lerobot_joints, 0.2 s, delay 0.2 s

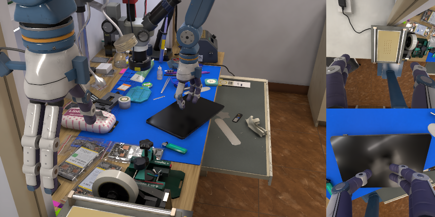R joints 110 36 90 -33 -20 113, 479 -430 818, 0 1 -100, -43 -91 -1, 37, tips 0 -27 146, 12 27 146, -12 26 146. L joints 148 0 100 0 -47 90, 546 225 1114, 0 0 -100, 0 -100 0, 126, tips 0 75 145, 12 -74 147, -12 -74 147. Torso joints 827. Camera 329 581 1413, 19 -83 -52, -97 -22 0
{"right_j1.pos": 110.1, "right_j2.pos": 35.7, "right_j3.pos": 89.5, "right_j4.pos": -33.4, "right_j5.pos": -19.6, "right_j6.pos": 112.9, "right_grip.pos": 29, "right_thumb_x.pos": 0.0, "right_thumb_y.pos": -27.5, "right_thumb_z.pos": 145.6, "right_index_x.pos": 11.5, "right_index_y.pos": 26.6, "right_index_z.pos": 146.1, "right_middle_x.pos": -11.5, "right_middle_y.pos": 26.1, "right_middle_z.pos": 146.3, "left_j1.pos": 148.5, "left_j2.pos": 0.0, "left_j3.pos": 100.3, "left_j4.pos": 0.0, "left_j5.pos": -47.2, "left_j6.pos": 90.0, "left_grip.pos": 100, "left_thumb_x.pos": 0.0, "left_thumb_y.pos": 75.1, "left_thumb_z.pos": 145.4, "left_index_x.pos": 11.5, "left_index_y.pos": -74.1, "left_index_z.pos": 146.5, "left_middle_x.pos": -11.5, "left_middle_y.pos": -74.1, "left_middle_z.pos": 146.5, "t1.pos": 826.9}

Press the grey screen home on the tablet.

{"right_j1.pos": 111.0, "right_j2.pos": 37.3, "right_j3.pos": 97.0, "right_j4.pos": -51.6, "right_j5.pos": -15.8, "right_j6.pos": 133.3, "right_grip.pos": 79, "right_thumb_x.pos": 0.0, "right_thumb_y.pos": -58.7, "right_thumb_z.pos": 145.7, "right_index_x.pos": 11.5, "right_index_y.pos": 58.4, "right_index_z.pos": 146.2, "right_middle_x.pos": -11.5, "right_middle_y.pos": 58.1, "right_middle_z.pos": 146.4, "left_j1.pos": 148.5, "left_j2.pos": 0.0, "left_j3.pos": 100.4, "left_j4.pos": 0.0, "left_j5.pos": -47.2, "left_j6.pos": 90.0, "left_grip.pos": 100, "left_thumb_x.pos": 0.0, "left_thumb_y.pos": 75.2, "left_thumb_z.pos": 145.4, "left_index_x.pos": 11.5, "left_index_y.pos": -74.1, "left_index_z.pos": 146.5, "left_middle_x.pos": -11.5, "left_middle_y.pos": -74.1, "left_middle_z.pos": 146.5, "t1.pos": 826.9}
